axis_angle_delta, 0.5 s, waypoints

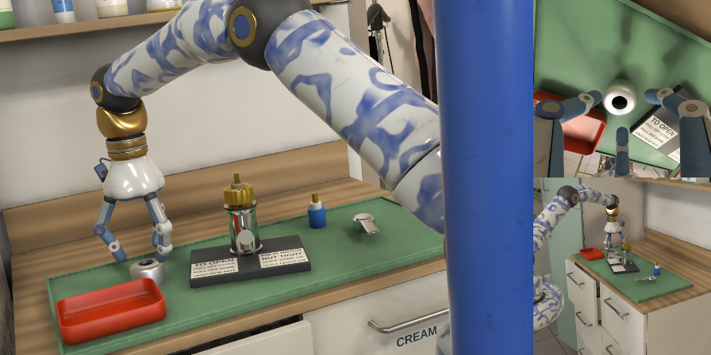R 624 163 946, 0 0 -100, -25 -97 0, 63, tips 0 -38 146, 36 20 147, -34 20 146. Base. Camera -303 412 1278, 86 -44 -25, -48 -87 -12

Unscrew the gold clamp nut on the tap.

position: -1.1 -5.9 9.6; rotation: 0.00 0.01 -1.00 43.0; gripper: 6.2; thumb: 0.0 -0.1 0.0; index: -0.2 -0.1 0.0; middle: 0.0 0.0 0.0
base: 0.0 0.0 0.0
